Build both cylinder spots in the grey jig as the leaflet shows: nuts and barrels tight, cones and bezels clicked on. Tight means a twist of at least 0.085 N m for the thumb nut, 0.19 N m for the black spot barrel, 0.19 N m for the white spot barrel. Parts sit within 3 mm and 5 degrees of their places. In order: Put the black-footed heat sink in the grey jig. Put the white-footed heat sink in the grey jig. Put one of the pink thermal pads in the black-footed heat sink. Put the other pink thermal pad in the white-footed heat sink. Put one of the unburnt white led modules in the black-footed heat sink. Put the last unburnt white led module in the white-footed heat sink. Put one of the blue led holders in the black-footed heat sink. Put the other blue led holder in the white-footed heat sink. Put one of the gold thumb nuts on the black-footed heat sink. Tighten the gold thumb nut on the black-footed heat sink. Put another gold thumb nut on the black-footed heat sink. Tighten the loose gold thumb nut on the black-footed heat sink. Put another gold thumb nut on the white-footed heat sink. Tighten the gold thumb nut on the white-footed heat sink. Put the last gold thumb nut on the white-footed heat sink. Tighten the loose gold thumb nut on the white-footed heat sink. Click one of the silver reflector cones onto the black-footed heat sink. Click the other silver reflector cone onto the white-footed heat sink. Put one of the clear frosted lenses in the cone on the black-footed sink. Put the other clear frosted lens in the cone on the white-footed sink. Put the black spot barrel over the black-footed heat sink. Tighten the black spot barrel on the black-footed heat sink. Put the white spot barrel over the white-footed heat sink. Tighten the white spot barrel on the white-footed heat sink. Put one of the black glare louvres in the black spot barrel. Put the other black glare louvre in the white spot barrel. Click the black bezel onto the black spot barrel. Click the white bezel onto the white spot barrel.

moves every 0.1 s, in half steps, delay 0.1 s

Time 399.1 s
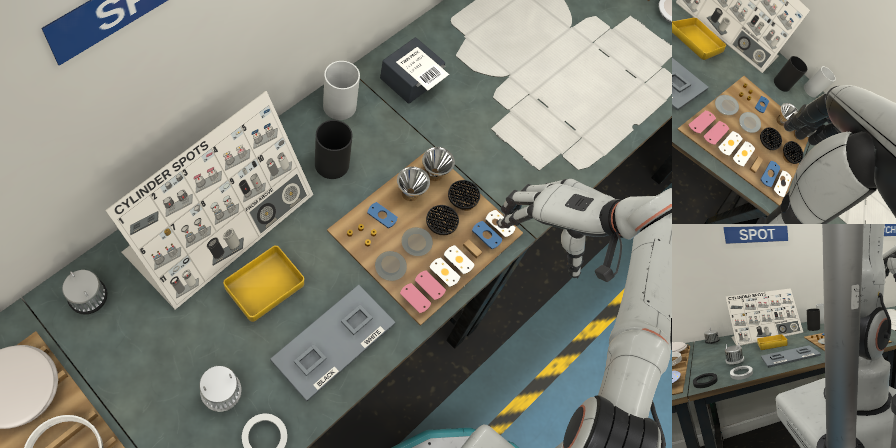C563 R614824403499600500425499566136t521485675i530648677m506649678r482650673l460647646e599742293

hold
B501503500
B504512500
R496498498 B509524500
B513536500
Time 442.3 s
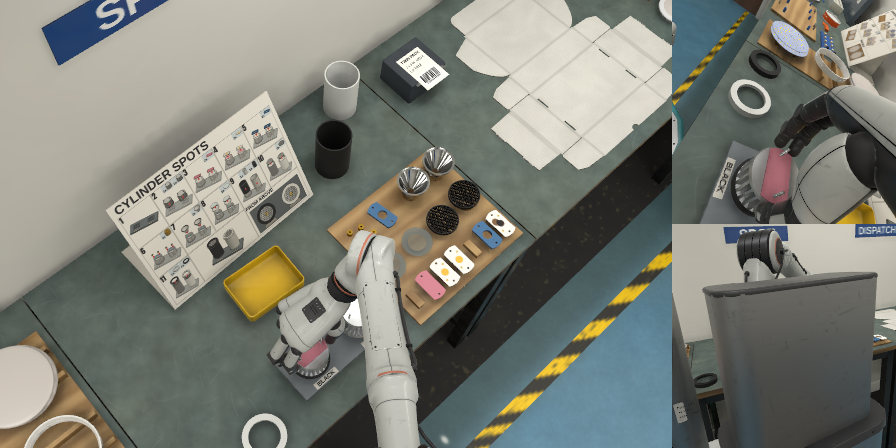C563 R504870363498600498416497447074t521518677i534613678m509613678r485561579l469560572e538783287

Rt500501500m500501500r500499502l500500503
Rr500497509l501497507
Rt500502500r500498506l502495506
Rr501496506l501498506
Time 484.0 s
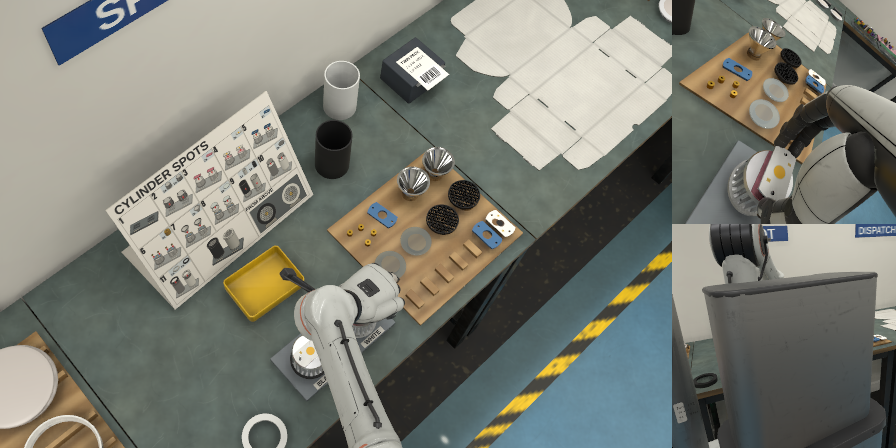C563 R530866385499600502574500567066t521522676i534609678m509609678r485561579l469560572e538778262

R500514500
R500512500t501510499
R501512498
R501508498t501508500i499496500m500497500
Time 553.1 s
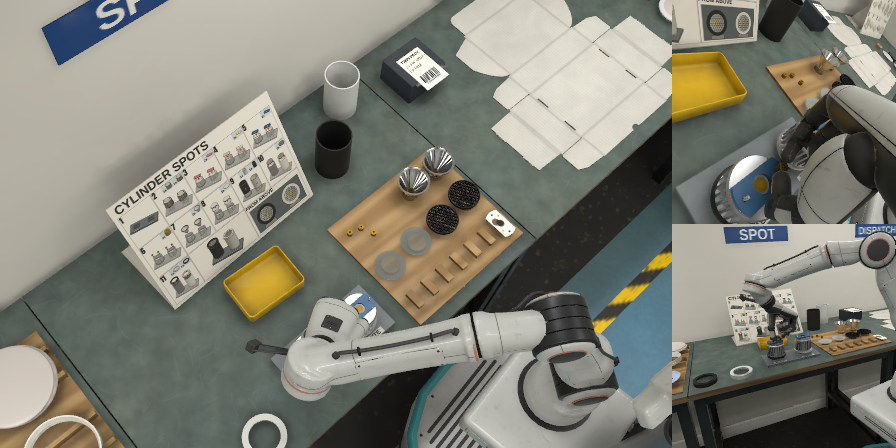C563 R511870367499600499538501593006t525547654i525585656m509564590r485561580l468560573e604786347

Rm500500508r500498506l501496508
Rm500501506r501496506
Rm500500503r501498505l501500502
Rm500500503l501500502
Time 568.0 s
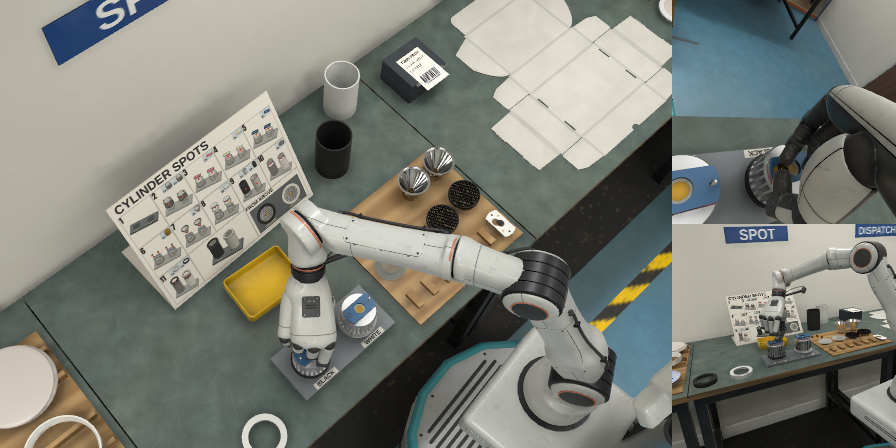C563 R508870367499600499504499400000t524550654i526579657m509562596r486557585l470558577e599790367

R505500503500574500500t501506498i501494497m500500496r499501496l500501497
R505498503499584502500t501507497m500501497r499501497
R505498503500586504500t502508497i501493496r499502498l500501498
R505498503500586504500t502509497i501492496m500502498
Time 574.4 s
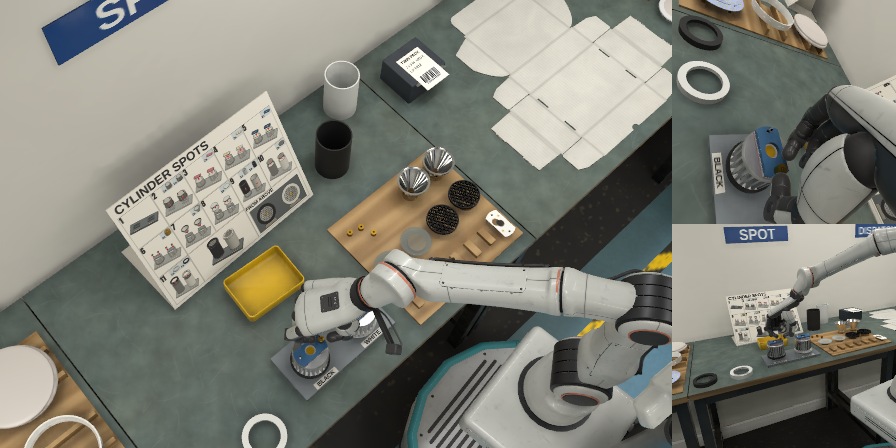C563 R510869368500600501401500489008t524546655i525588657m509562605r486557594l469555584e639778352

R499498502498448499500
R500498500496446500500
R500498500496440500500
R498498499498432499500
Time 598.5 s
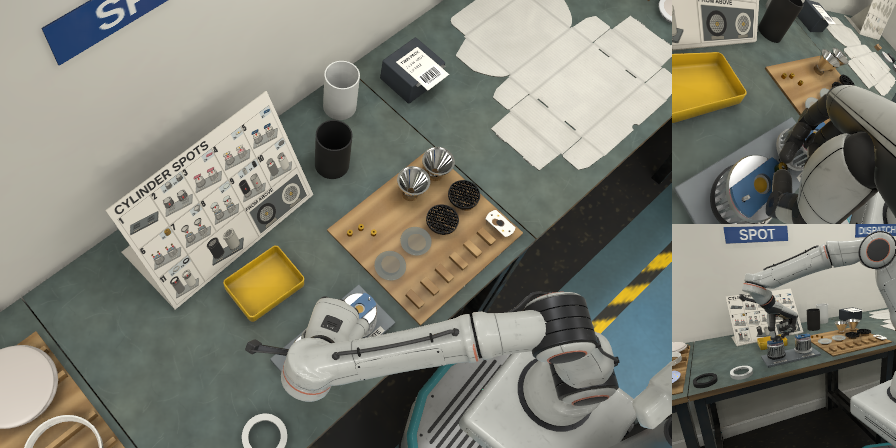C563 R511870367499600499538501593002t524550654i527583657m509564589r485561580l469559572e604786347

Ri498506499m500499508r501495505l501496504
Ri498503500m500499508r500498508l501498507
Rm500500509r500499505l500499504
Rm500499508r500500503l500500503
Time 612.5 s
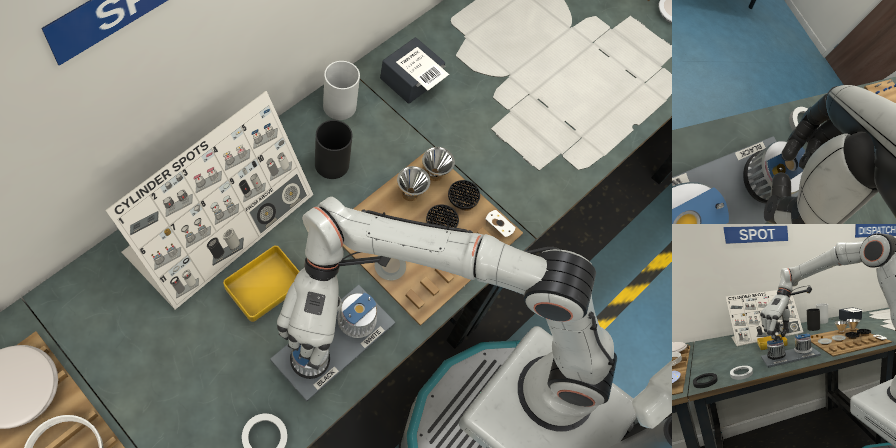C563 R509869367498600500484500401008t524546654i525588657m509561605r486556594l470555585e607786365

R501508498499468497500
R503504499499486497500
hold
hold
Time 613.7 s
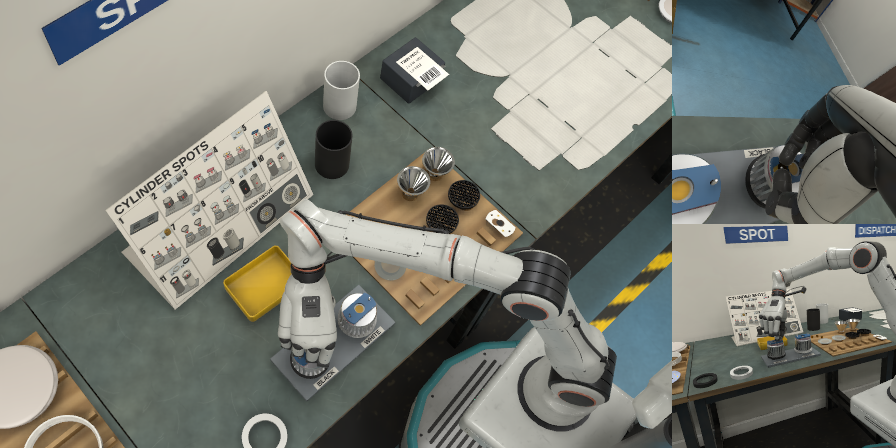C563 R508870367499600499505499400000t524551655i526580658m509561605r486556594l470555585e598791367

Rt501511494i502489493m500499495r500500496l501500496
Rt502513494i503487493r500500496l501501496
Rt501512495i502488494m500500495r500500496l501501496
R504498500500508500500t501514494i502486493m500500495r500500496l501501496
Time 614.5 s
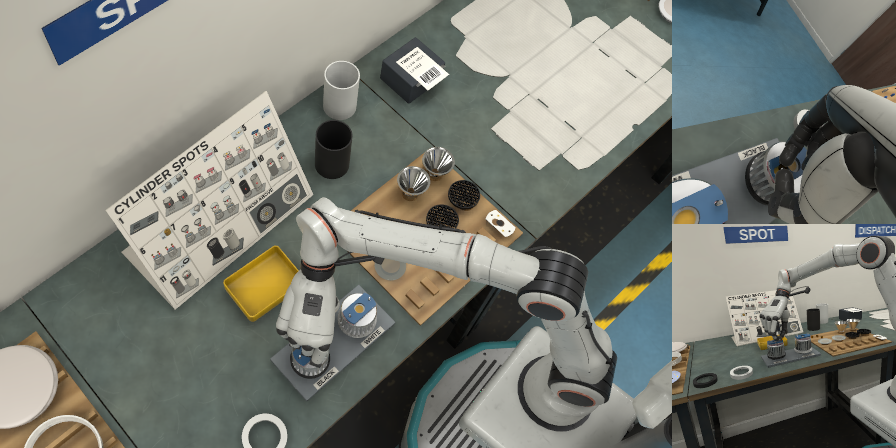C563 R509870367501600499476499403000t522552654i526579657m509561594r487557584l470558576e604787366

R503500504501534503500m500501497r499501497l500501497
hold
R502500501501502503500t506513494i502487493m500502498r500502498l500501498
Rt507514493i503486492m500502498
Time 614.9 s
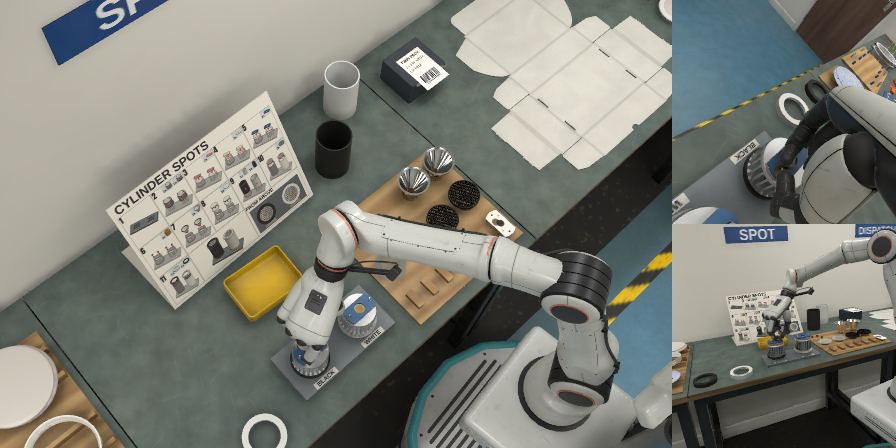C563 R509870367500600499455499411000t521552654i526579657m509562591r486558581l469559573e613783363

Rt507515493r500502499
R502500501499508502500r499502499
R504500502499534502500
R505500503500558500500
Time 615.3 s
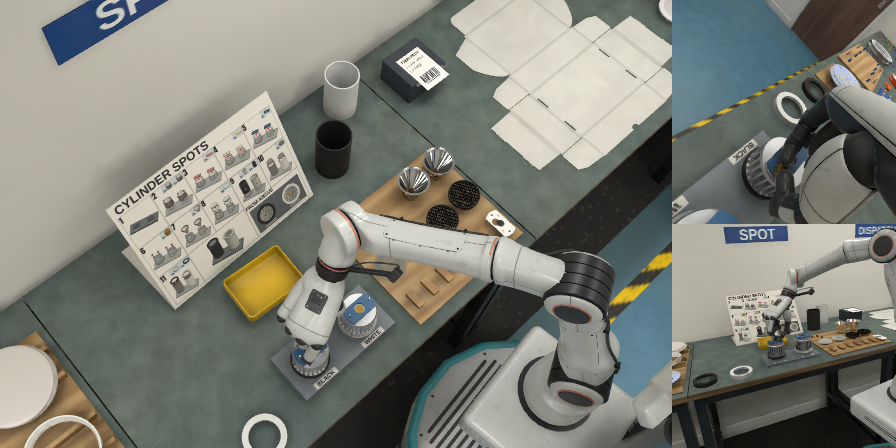C563 R508870367499600499450499414000t521552654i527579657m509564589r486560579l469559572e614783363

R505500503500568500500
R504500500501562503500
R504500500501534503500
R504500500501510503500
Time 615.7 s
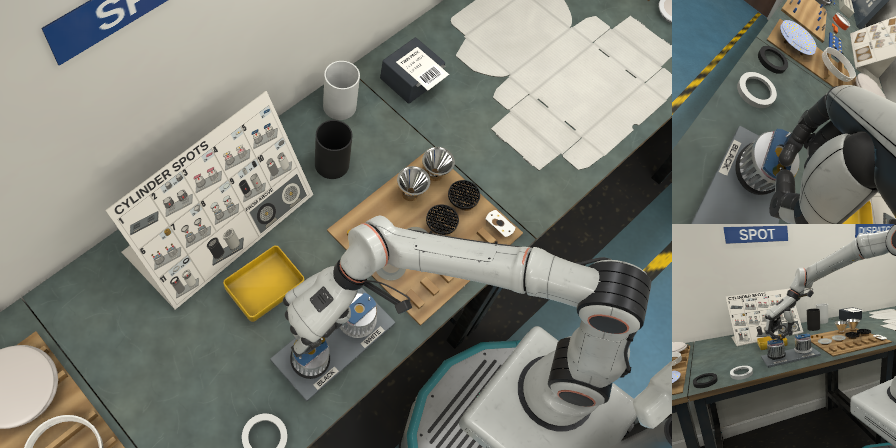C563 R509870368500600499417499444000t521552654i527578656m509564589r485561579l469559572e626779358

hold
Rt508515492i502487494
R503500499502508501500
R504502500500532500500
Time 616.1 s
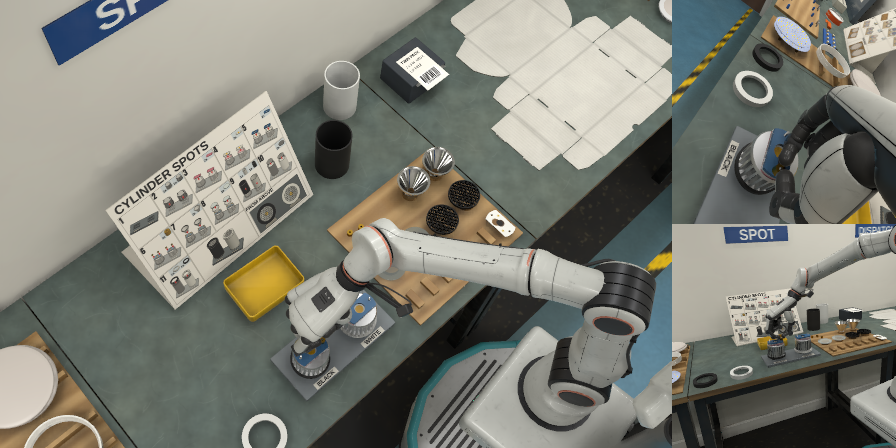C563 R509870368499600499416499446000t521552654i528578656m509564589r485561579l469559572e628779357

R506502501500552500500
R507502499500556500500
R505502498502552501500
R505502498502544501500
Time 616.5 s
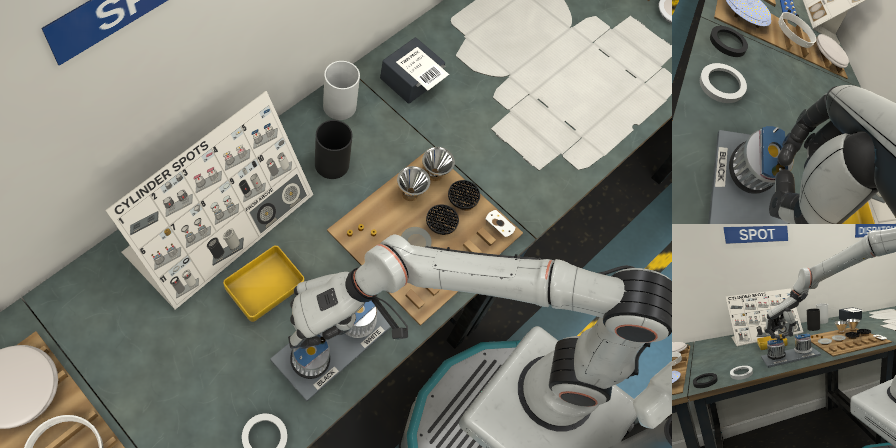C563 R509870368500600499402500479000t521552654i528578656m509564589r485561579l469559572e635778354

R504502497501524503500
R503502499502508501500t509516492
hold
hold
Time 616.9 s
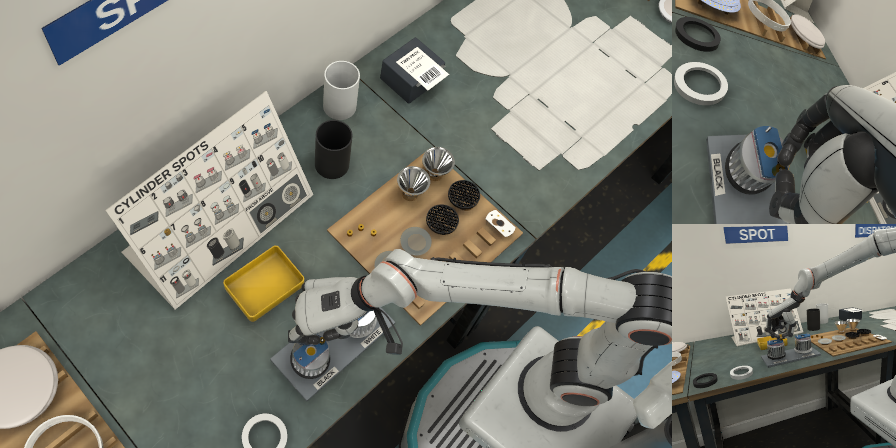C563 R509870368499600499400499494000t521552654i528578657m509564589r485561579l469559572e639778352

Rt507511494i500491495
Rt502503499i500497499
Rt500499500i500501500
Rt500498500i501502500
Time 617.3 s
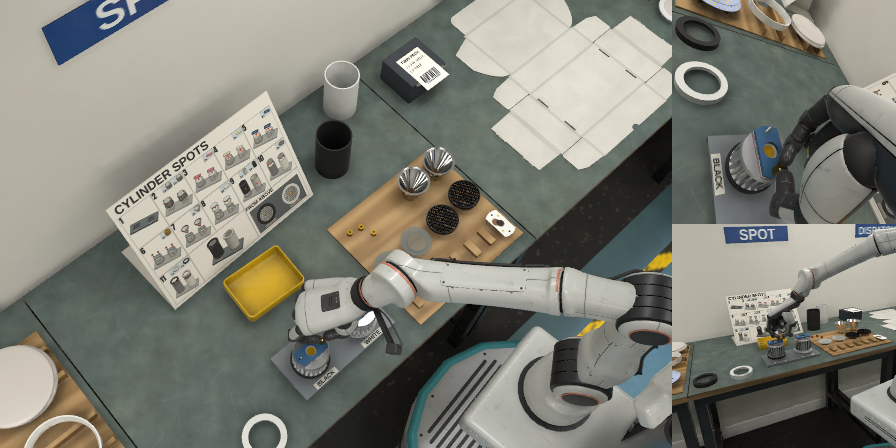C563 R509870368499600500400499494000t521551655i527578656m509564589r485561579l469559572e639778352

Rt500497500i500503500
Rt500497500i500503500
Rt501495500i499507500m500499503r500499502l500499502
Rt502497500i498508500m500499508r500498506l500498505
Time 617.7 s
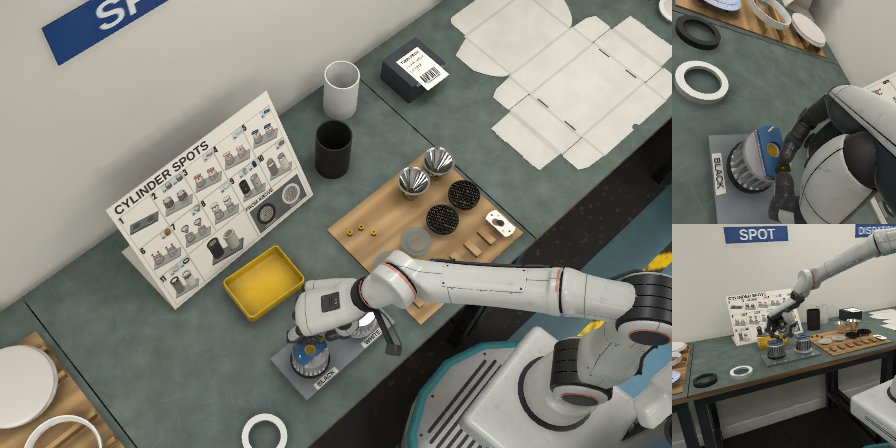C563 R510870368500600499400499495004t521548654i528582656m509564589r485561579l469559572e639778352

Rt503499500i498505500m500499508r500498505l501497508
Ri498501500m499500509r500498509l501499505
Ri499499500m499500508
Rt501500500m500499507r500499506l501500502
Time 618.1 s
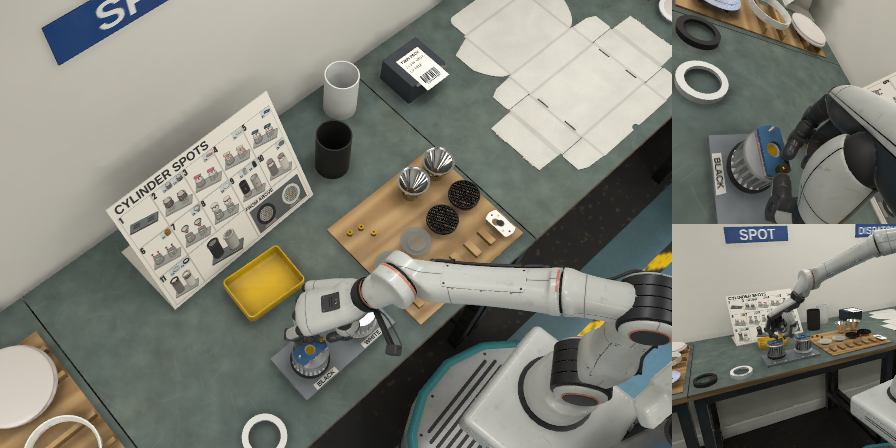C563 R510870368499600500400499495008t524546654i525588656m509562600r486557588l469557579e639778352

Rm500500503l500500502
Rm500500502r500500503l500500502
Rl500500502
Rl501500502
hold
Rt500503500i500497500l501499502
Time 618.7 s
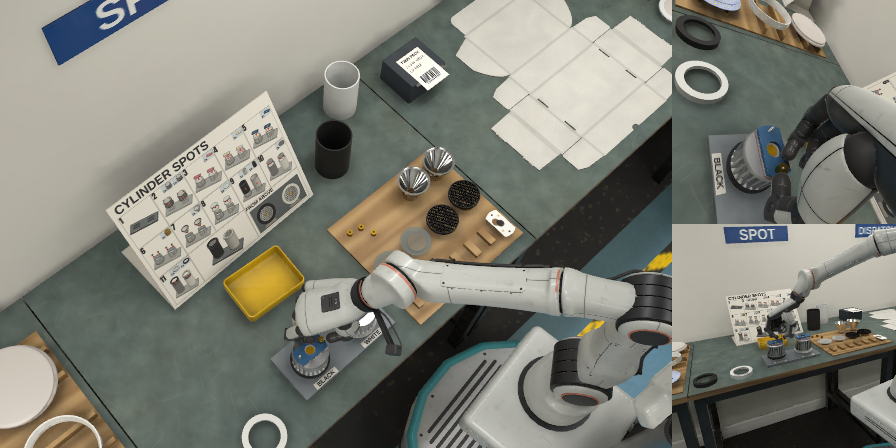C563 R509870368499600500400499495007t524546654i525588656m509562605r486557594l469557583e639778352

R502498501501500498500t500505500i500495500
hold
Rt500503500i501495500
Rt500502500i501495500
Rt500502500i501495500
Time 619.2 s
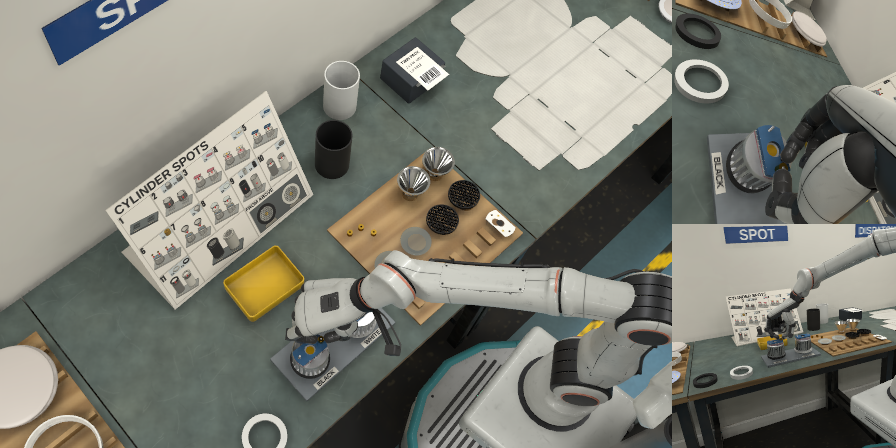C563 R510870368500600500400500494000t524551654i525583657m509562605r486557594l470556585e639778352

Rt500499500i500499499
Rt501504497i501494496m500500498r500501497l500500498
Rt502510494i502489493m500499495r500500496l501500496
Rt502512494i502488494r500500496l501501496
Ri502489494m500500495r500500496l501501496
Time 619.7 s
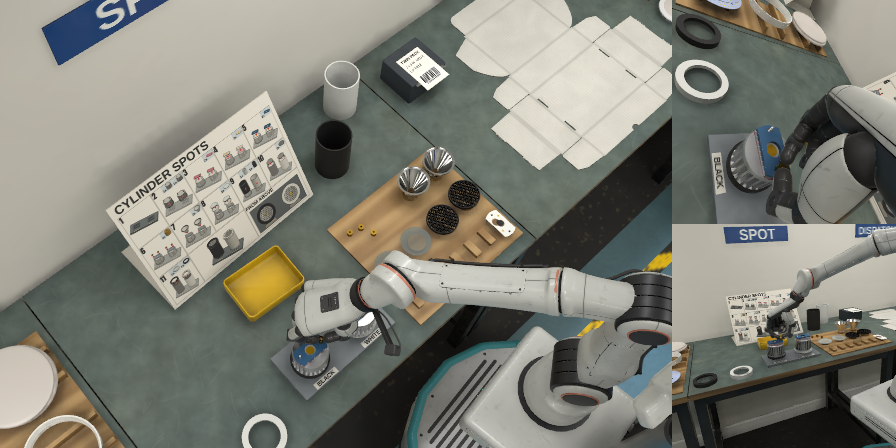C563 R509870368500600500400500495000t525552653i526580656m509562603r486557591l470556582e639778352

Rt501511495i502488494m500500495r500500496l501501496
Rt501507498i501493497m500500496r500501496
Rt501505498i501494497m500500496r500501496l500501497
R502500501m500500496r500501496l500501497
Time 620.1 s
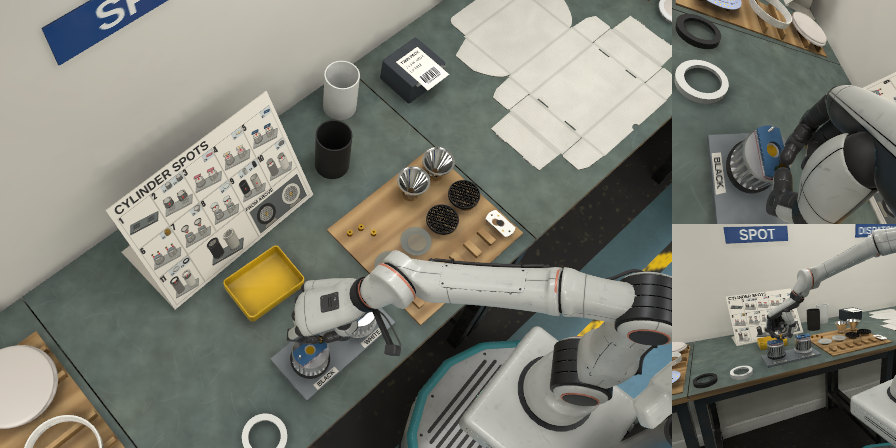C563 R509870368500600500400500494000t524552654i526580656m509561596r486557586l470557577e639778352

R502500501500504500500m500500496r500501496l500501497
R502500501500520500500m500501496r499501497l500501497
R504502500500534500500r499501497
R504502500501540503500t501507498i501493497m500502498r499502498l500501499
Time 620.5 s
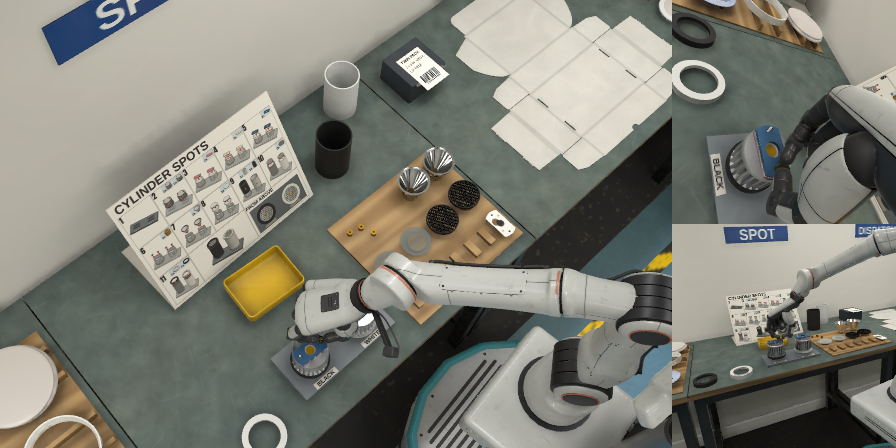C563 R510870368501600500400501501000t524552654i526580656m509562591r486558581l469558574e640778352

R504500500502542501500t502509497i501491496m500502499
R503500499500542500500t503510496i501490495r500502499
R503502499500542500500t504511495i502488494
R503502499503530499500t505513494i503487493
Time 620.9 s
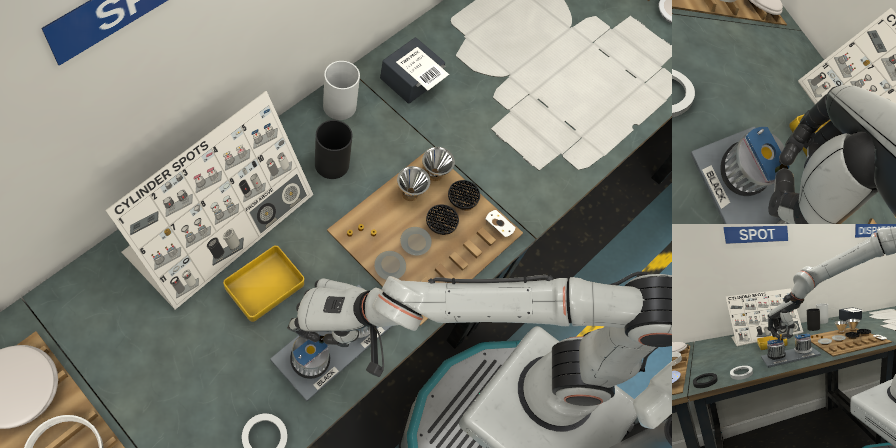C563 R510870368500600499405500533000t522552654i526580656m509564589r486560580l469559572e642778352

R502502501503514499500t505514494
R502502501
hold
hold
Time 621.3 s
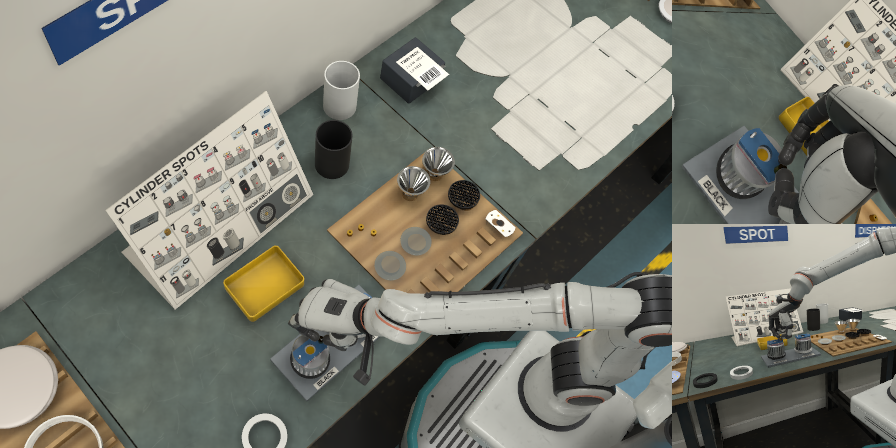C563 R510870369500600500411500546000t522552654i527579656m509564589r486561579l469559572e641778352

R503502499500514500500
R504504497500540500500
R504504497501556498500
R503502499501564498500t507513494
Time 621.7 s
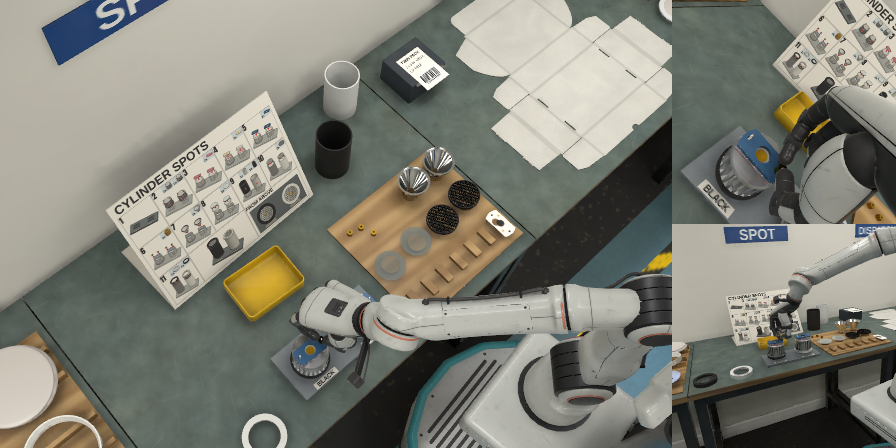C563 R510870368499600500418500558000t521553654i528580656m509564589r486561579l469559572e640778352

R503502499501558498500t505508496i501492496
R503504499501532498500t501502499i500499499
Rt501499500i500501500
R503502499501502498500t501498500i500502500
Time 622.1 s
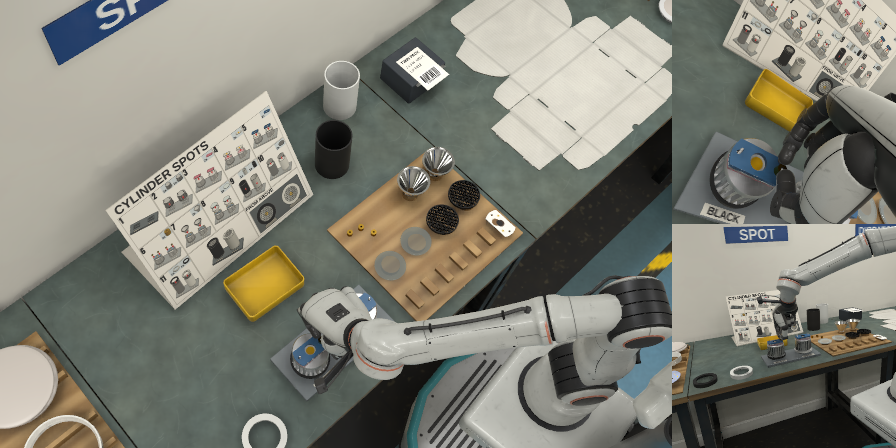C563 R510870368499600500446500584000t520552654i528580656m509564589r486561579l469559572e633778351

R503502499t501497500i500502500
Rt500497500i499503500
Rt501496500i499506500m500499505r500499502l501498503
Rt502497501i498506501m500499508r500499505l501497504
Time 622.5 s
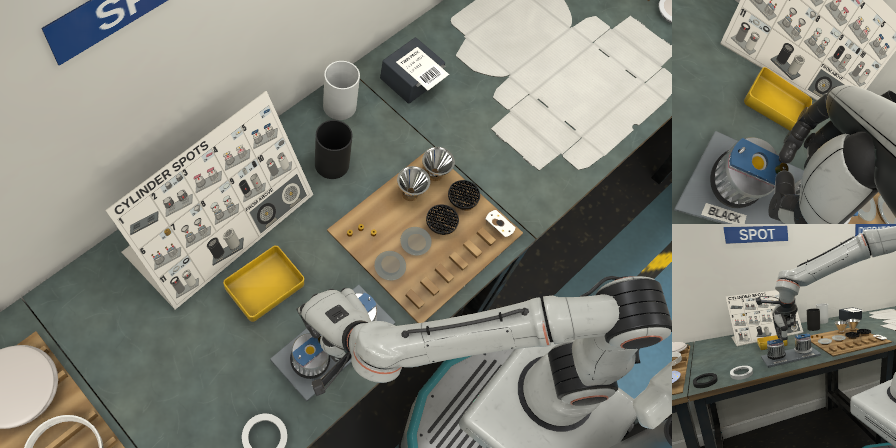C563 R510870368500600500446500584002t521550654i528582656m509564589r486561579l469559572e632778351

Rt502498501i498503501m500500508r500498505l501497508
Rt502499500m500500508r500498509l500499505
Rm500499507l500499503
Rt501500500m500498506r500499507l501500502
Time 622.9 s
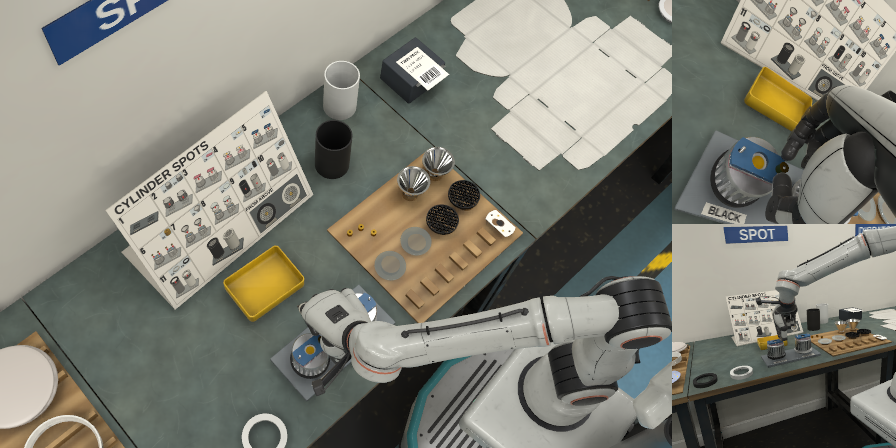C563 R510870368500600500446500584008t523546655i525588657m509563599r486558587l469556580e632778351

Rm500500503r500500503l501500502
Rm500500502r500500502l501500502
Rl500500503
R502494501
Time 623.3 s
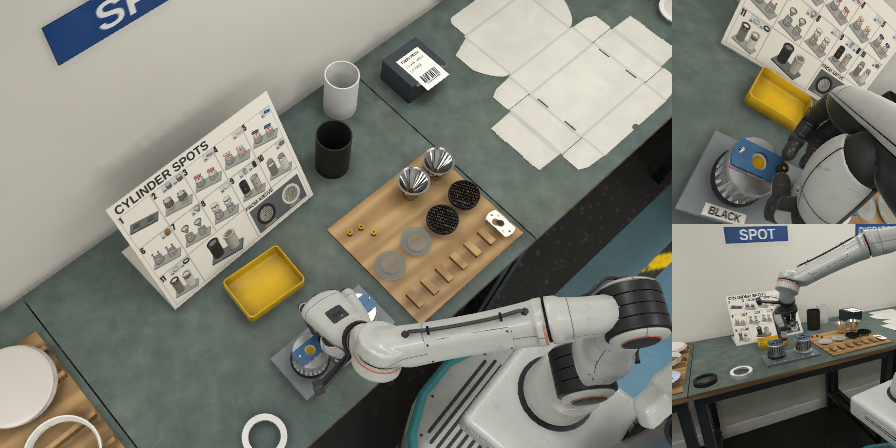C563 R510870368500600500446500584007t524546655i525588657m509562605r486557593l470556582e632778351

R501484503
R504472511500502500500t500496500i499503499
R509466528500504500500
R514468551500508500500
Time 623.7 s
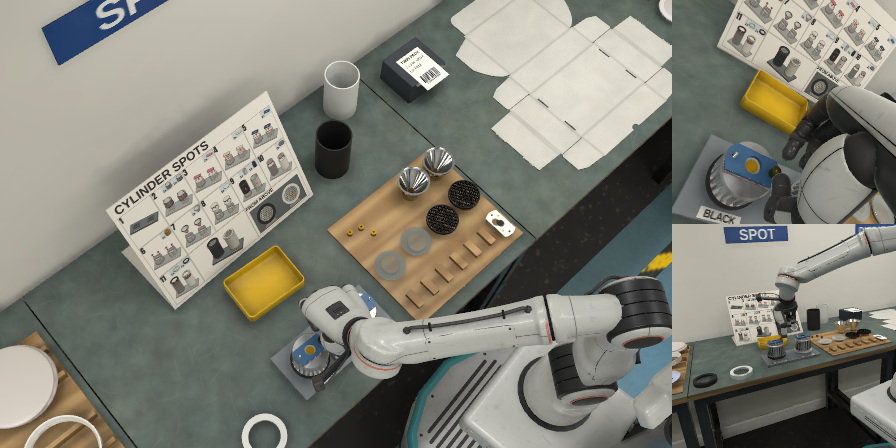C563 R511866370500600500447500585010t524544655i525589656m509562605r486557594l469556584e633778351

R519480573500510500500
R523492588500512500500
R526502596500512500500
R525508598500512500500
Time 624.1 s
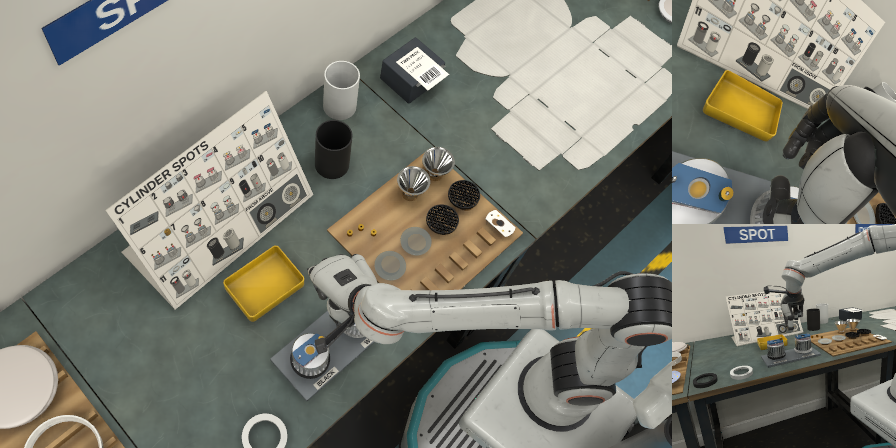C563 R515863386500600499454501589013t524542655i525591656m509562605r486557594l469556584e636778352

R525514598503514499500
R526520596503514499500
R526524596502514501500
R524526595504512502500
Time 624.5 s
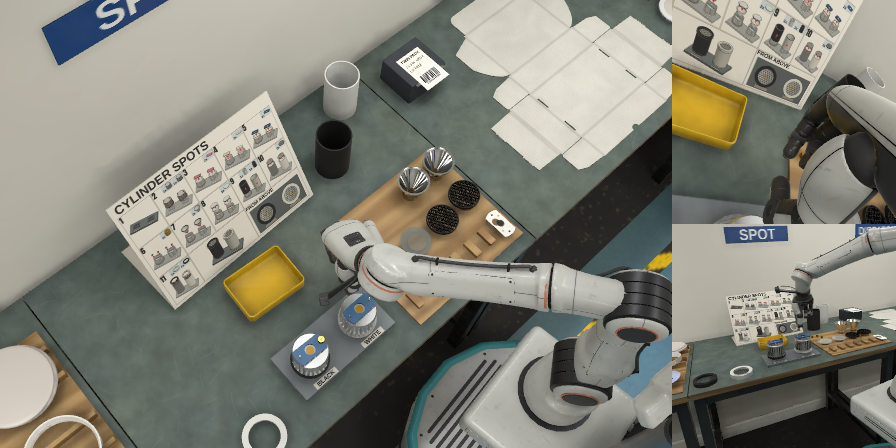C563 R520866407500600499463502593013t524542655i525591656m509562605r486557594l469556584e635778353

R525530593504512500500
R523534588503514499500
R521536583502514501500
R518538570504510502500
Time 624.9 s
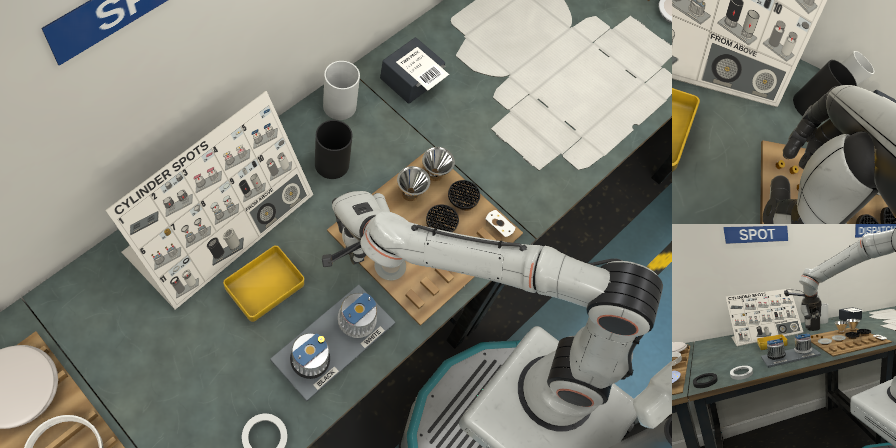C563 R525873428500600498472502596013t524542655i525591656m509562606r486557594l469556584e630779357

R517536554504508500500
R512534536503508499500
R506528520
R503520508502504501500
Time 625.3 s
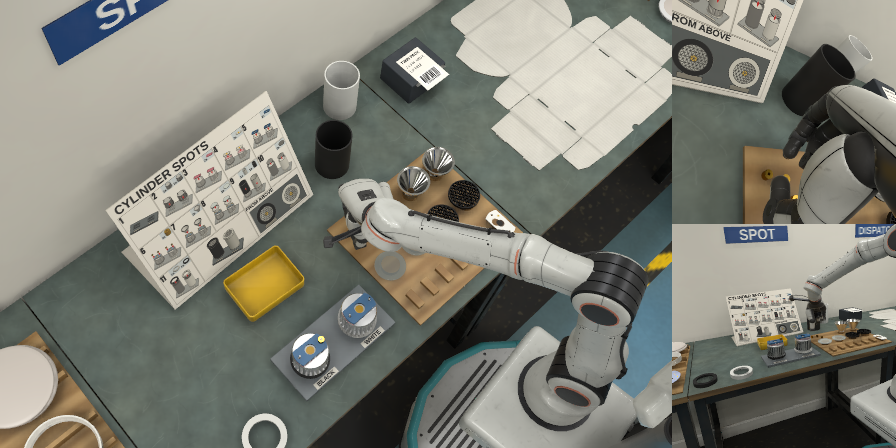C563 R528881439501600499478501597013t524542655i525591656m509562606r486557594l469556584e625780361

hold
R502500501
hold
hold
hold
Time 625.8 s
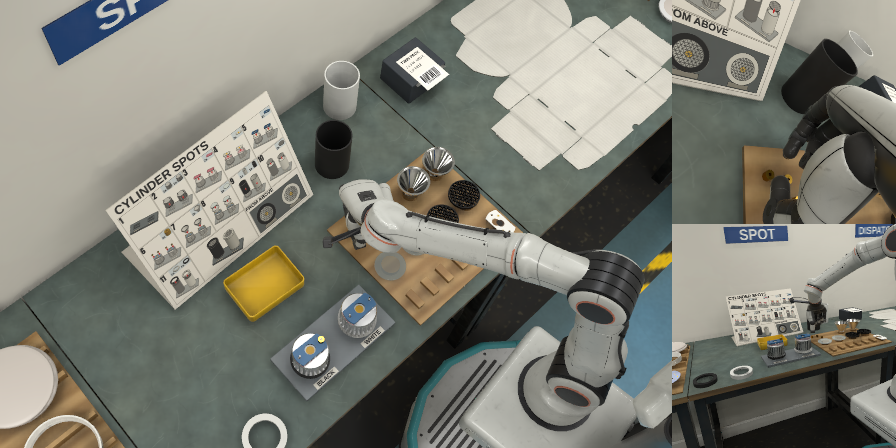C563 R528883440500600500479500598013t524542655i525591656m509562606r486557594l469556584e624780362

hold
R501500498
R499500497
hold
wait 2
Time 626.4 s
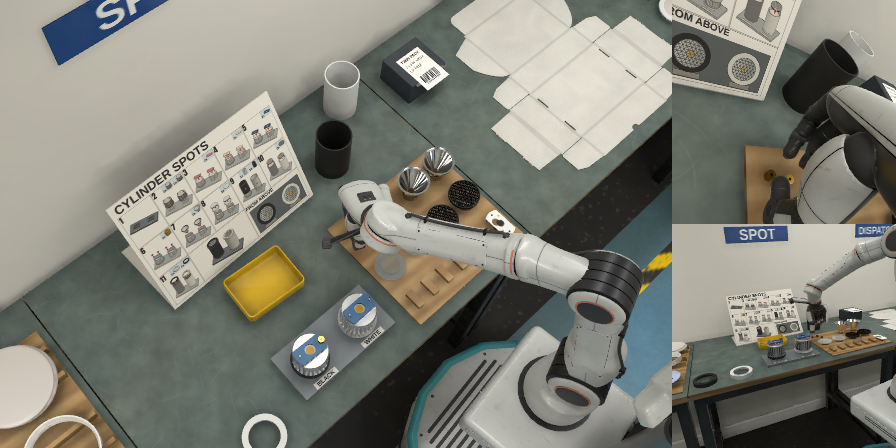C563 R527883439500600500479500598013t524542655i525591656m509562606r486557594l469556584e623780362

R503510499
R503524499
R502534501
R502534501
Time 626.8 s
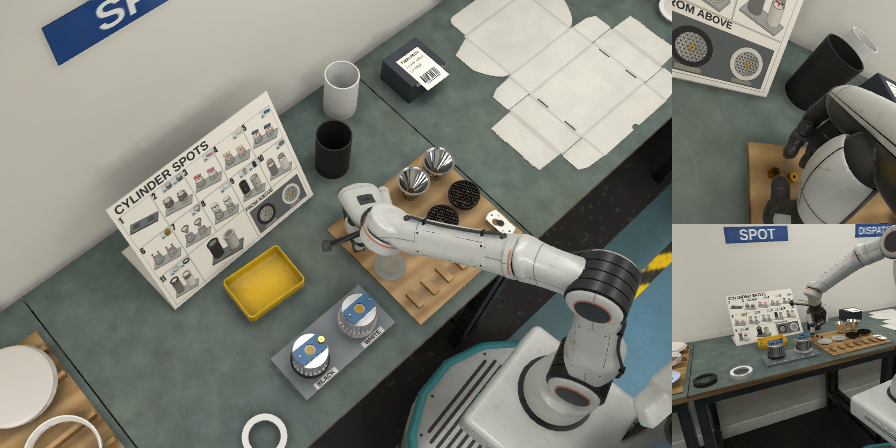C563 R527887439500600500479500598013t524542655i525591656m509562606r486557594l469556584e622781362

R503528499
R503518499
hold
Ri500500501
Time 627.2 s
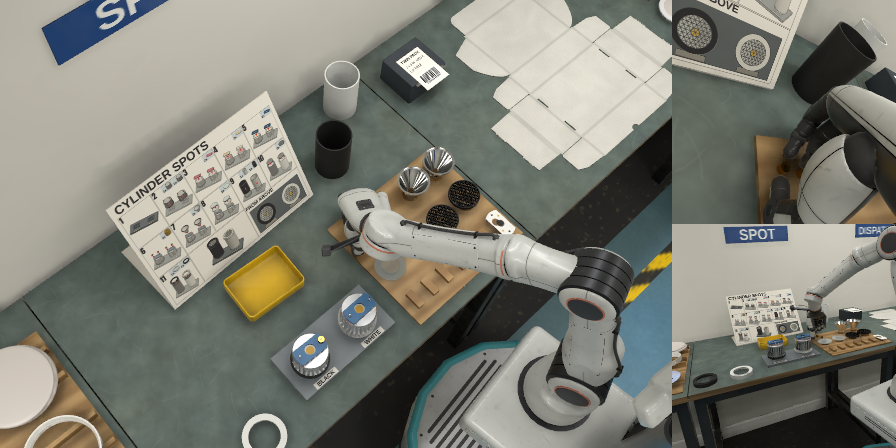C563 R527892439500600500479500598012t524542655i525590656m509562606r486557594l469556584e620781364

hold
Rt500507500i500496501
Rt500506500
Ri500495500
Rt500502500i500495500
hold
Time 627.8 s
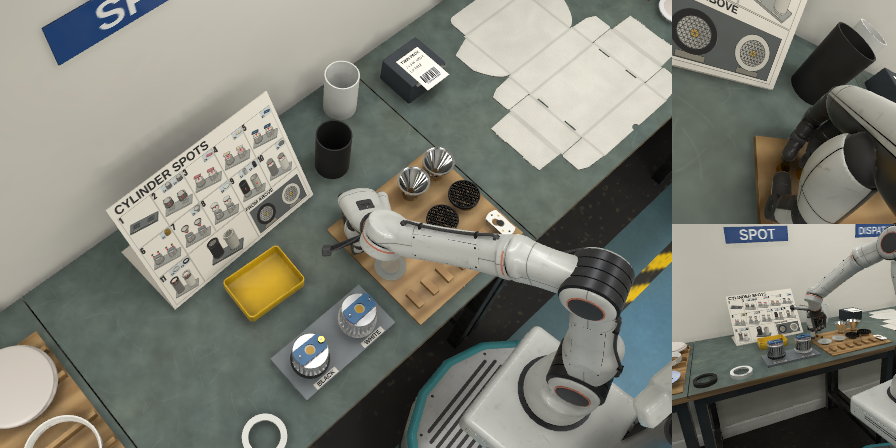C563 R527892439500600500479500598005t524548655i525586656m509562605r486557594l469556584e620781364

Rt500502500i500496501
Rt500503500i500496501
Rt500504500i500496501
Rt500500499i500499499
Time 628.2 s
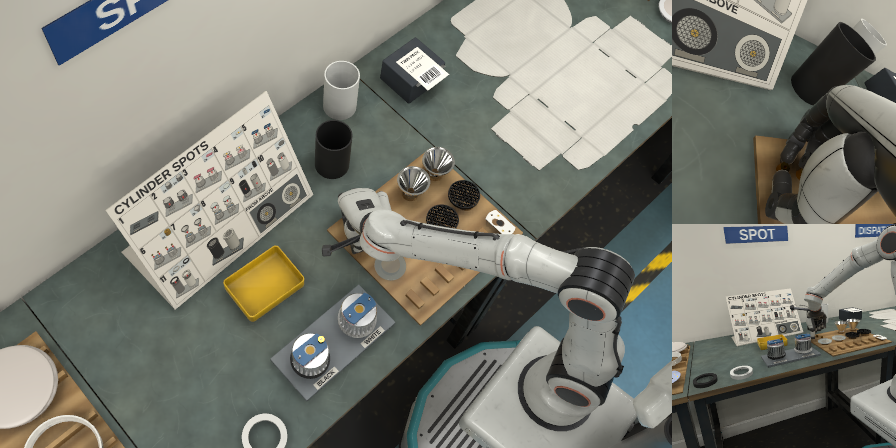C563 R527892439500600500479500598001t524550655i526582657m509562605r486557594l469556584e620781364

Rt501502498i501498498m500500497r500500497l501500498
Ri501497498m500499495r500500496l501501496
Rt501504499r500500496
Rt500503499m500500495r500500496l501501496
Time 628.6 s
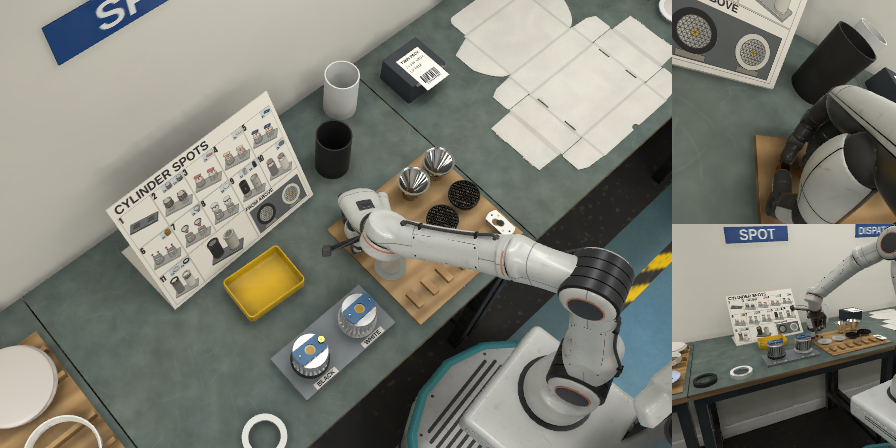C563 R527892439500600500479500598000t524550654i526581656m509561602r486557591l470556582e620781364

R500496500m500500495r500500496l501501497
R500490500i500497499m500500496r500501496l500501497
R502482501m500500496r500501496l500501497
R503478499
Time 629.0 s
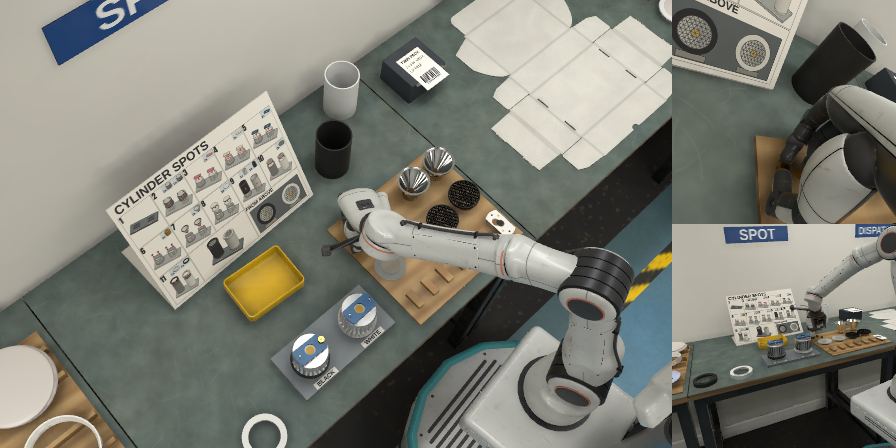C563 R527892439500600500479500598000t524551654i526581656m509561596r486558586l470558578e620781364

R501476498502498501500m500501497r499501497l500501497
R501470498500494500500
R497462488500486500500m500502498r499502498l500500499
R492456470500476500500
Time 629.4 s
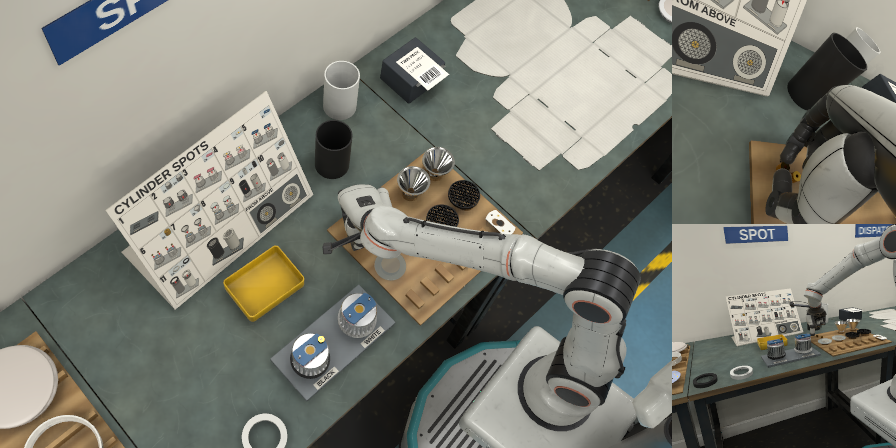C563 R527887439500600500477500597000t524551654i526581656m509562593r486559582l469559574e623780362

R484458453500468500500
R482462443500464500500
R480468438500462500500
R479472435497462501500
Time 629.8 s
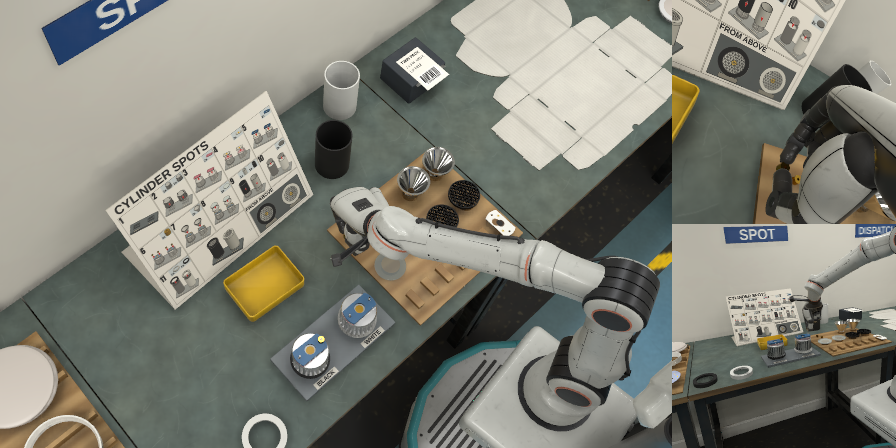C563 R524878430501600501456499590000t524551654i526581656m509563591r485560581l469559574e630779358

R478478434497464501500
R478478434497464501500
R478480434497464501500
R478482434497462501500
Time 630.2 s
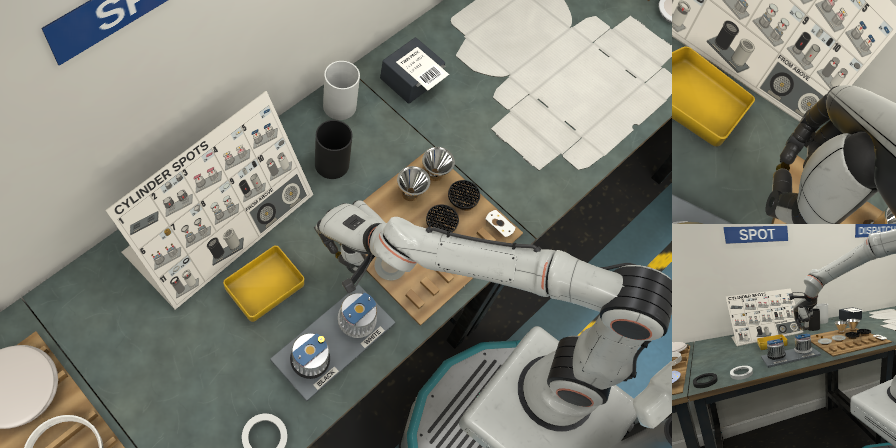C563 R519873415501600501432500574000t524551654i526581656m509563591r485560581l469559574e635778354

R476484434497462501500
R477484432497464501500
R478484433497464501500
R478484434497464501500
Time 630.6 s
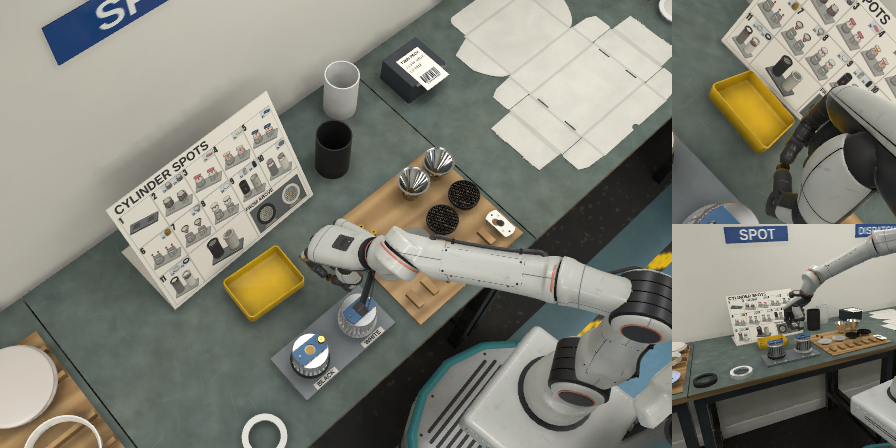C563 R514869401501600502415500552000t524551654i526581656m509563591r485560581l469559574e638778353

R476486434497464501500
R477488432496462500500
R477488432496462500500
R476486434496464503500
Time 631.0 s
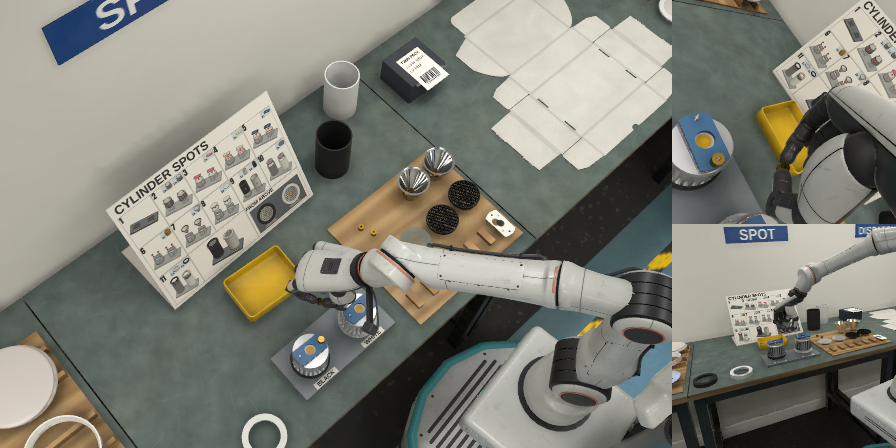C563 R508867386501600502403501526000t524551654i526581656m509563591r485560581l469559574e637778353

R477488432497464501500
R477490432496464500500
R478490434496464500500
R481490442497468501500
